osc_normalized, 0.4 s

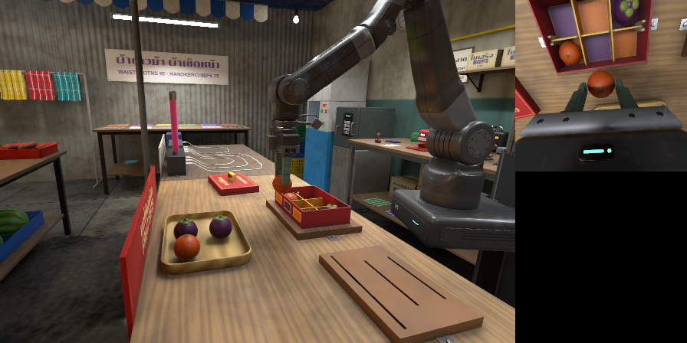R 550 82 125, 0 0 -100, -29 96 0, 50. Base. Camera 569 815 316, 6 -97 -24, -100 -7 1

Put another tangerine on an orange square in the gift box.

[-0.540, -0.188, -0.019, 0.003, -0.006, 0.070, 0.11, 0.000, 0.000, 0.000]
